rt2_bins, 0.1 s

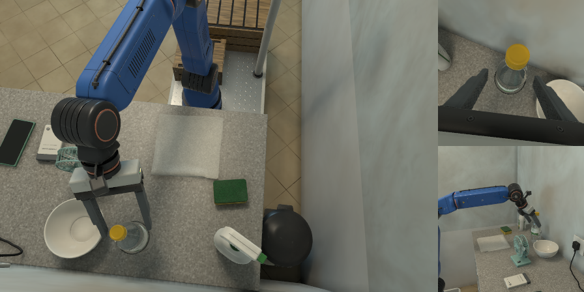R 984 -134 157, 55 15 -82, 26 -97 0, 88. Camera 1036 69 863, -36 -2 -93, -10 99 2

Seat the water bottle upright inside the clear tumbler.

0 118 125 142 128 128 128 79
